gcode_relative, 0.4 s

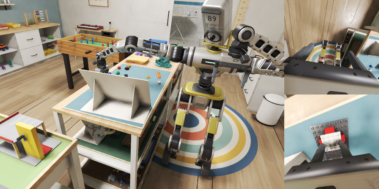R 125 -747 60, 0 0 -100, -100 8 1, 46. L 398 67 347, 0 0 -100, 0 -100 0, 110. Base. Camera 1193 -65 667, -82 -27 -50, -34 94 5

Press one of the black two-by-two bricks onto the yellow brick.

T1 G91 G1 X-82.5 Y23.6 Z16.7 A-0.1 B0.0 C8.6 S43.8
